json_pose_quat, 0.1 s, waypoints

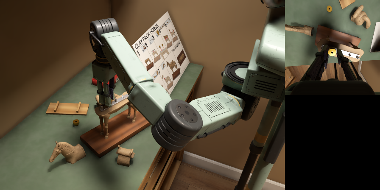R 638 140 192, 0 0 -100, -10 -100 0, 25. Base. Camera 228 809 792, 31 -74 -60, -91 -41 2
{"arm": {"position": [0.638, 0.140, 0.192], "rotation": [0.000, -0.999, 0.049, 0.000], "gripper": 0.025}, "base": [0.000, 0.000, 0.000]}

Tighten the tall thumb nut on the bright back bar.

{"arm": {"position": [0.638, 0.141, 0.192], "rotation": [0.001, -0.998, 0.070, 0.003], "gripper": 0.031}}
